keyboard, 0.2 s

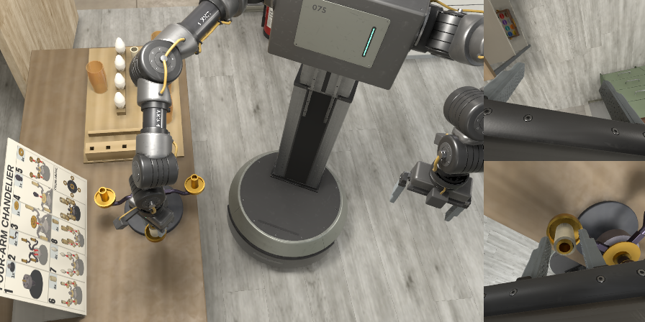R -154 1211 542, -1 100 0, -80 0 60, 41. L 448 925 479, 0 100 0, 94 0 -34, 110. Base. Camera 1369, 5 85 53, 100 -6 0

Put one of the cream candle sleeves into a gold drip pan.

R> z2
